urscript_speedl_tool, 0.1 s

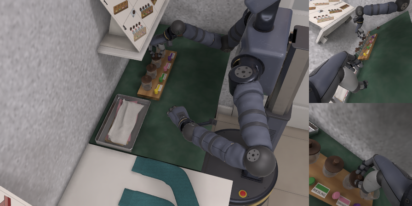R -53 1260 1314, -7 100 -1, -96 -6 26, 16, tips 14 30 124, 23 59 125, 5 62 125, -10 43 56, -22 42 51. L 54 1216 848, -11 94 33, 29 35 -89, 40, tips 15 -19 124, 21 -74 125, 4 -74 126, -13 -75 122, -28 -77 110. Base. Camera 1372, -4 79 61, 100 5 0

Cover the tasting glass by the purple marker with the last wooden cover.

speedl(in_tool([0.000, 0.000, 0.000, 0.00, 0.00, 0.00]), a=5) # right
rq_move(192) # right
set_thumb([0.000, 0.000, 0.000]) # right
set_index([0.000, 0.000, 0.000]) # right
set_middle([0.010, 0.010, 0.000]) # right
set_ring([-0.010, 0.028, 0.013]) # right
set_little([-0.011, 0.008, -0.009]) # right
speedl(in_tool([0.000, 0.000, 0.000, 0.00, 0.00, 0.00]), a=5) # left
rq_move(149) # left
set_thumb([0.000, 0.000, 0.000]) # left
set_index([0.000, 0.000, 0.000]) # left
set_middle([0.000, 0.000, 0.000]) # left
set_ring([0.000, 0.000, 0.000]) # left
set_little([0.000, 0.000, 0.000]) # left
set_base([0.000, 0.000, 0.00])
